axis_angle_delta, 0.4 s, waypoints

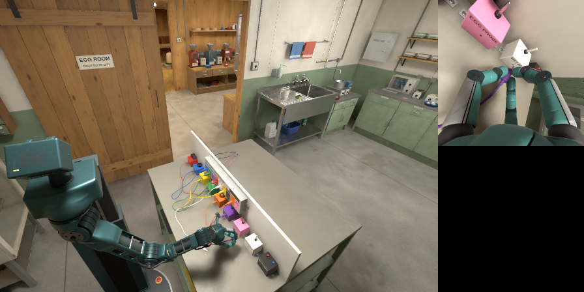R 245 595 956, 24 78 -57, 91 2 41, 10, tips 0 -15 152, 9 5 150, -13 7 152. Base. Camera 718 201 1943, -71 43 -56, 50 87 3

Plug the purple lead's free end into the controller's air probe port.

position: -4.2 2.8 0.2; rotation: 0.01 0.02 1.00 17.0; gripper: 0.6; thumb: 0.0 0.3 -0.1; index: 0.1 0.0 0.0; middle: 0.4 -0.2 -0.2
base: 0.0 0.0 0.0
